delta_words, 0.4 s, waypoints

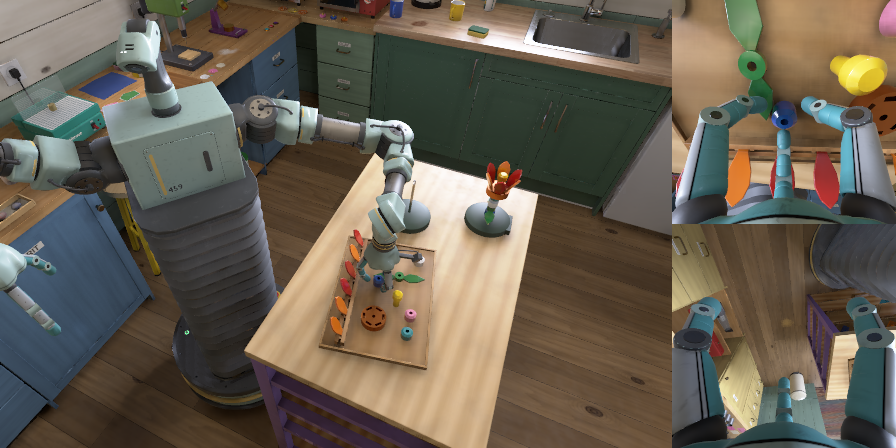R -552 644 409, 0 100 0, 89 0 46, 142, tips 0 -82 147, 71 41 147, -71 41 147. L 118 959 696, 0 100 0, 34 0 -94, 46, tips 0 31 147, 27 -15 147, -27 -16 147. Base. Camera 991, 0 73 69, 100 0 0

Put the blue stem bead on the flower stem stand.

R right 0 tipaway 0 L down 1 tipaway 0 close 11t500495500i496502500m505503500 B500500500
